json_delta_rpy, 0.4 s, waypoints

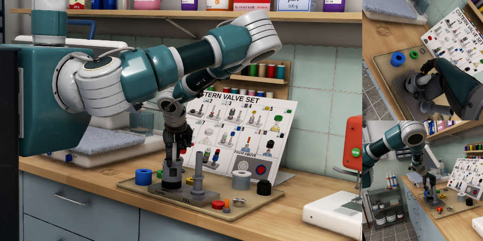R 486 -8 107, 0 -1 -100, 88 48 0, 63, tips 15 8 125, 24 86 126, 7 85 125, -10 40 66, -21 39 59. Base. Camera -618 -881 469, 78 60 -17, 61 -79 4

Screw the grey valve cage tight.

{"arm": {"position": {"x": 1.0, "y": 1.2, "z": 0.1}, "rotation": {"roll": 0.8, "pitch": -0.3, "yaw": 22.0}, "thumb": {"thumb_x": -0.1, "thumb_y": 0.3, "thumb_z": 0.0}, "index": {"index_x": 0.0, "index_y": 0.7, "index_z": -0.1}, "middle": {"middle_x": 0.0, "middle_y": 0.2, "middle_z": 0.0}, "ring": {"ring_x": 0.0, "ring_y": 0.1, "ring_z": -0.4}, "little": {"little_x": 0.6, "little_y": 0.3, "little_z": -0.8}}, "base": {"forward": -0.1, "left": 0.0, "turn_left": 0.0}}
